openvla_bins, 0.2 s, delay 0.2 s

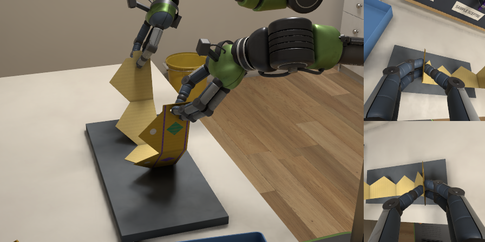R -96 -138 1260, -42 91 9, -31 -23 92, 0, tips 0 -7 144, 12 7 146, -12 6 146. L -2 -24 1013, -72 66 23, -32 -61 73, 0, tips 0 6 144, 12 -8 146, -12 -8 146. Base. Camera 622, 0 -90 -44

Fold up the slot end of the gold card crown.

129 128 128 128 128 128 0 128 128 128 128 128 128 128 128 128 128 127 128 126 129 127 0 128 128 128 128 128 128 128 128 128 128 128 128
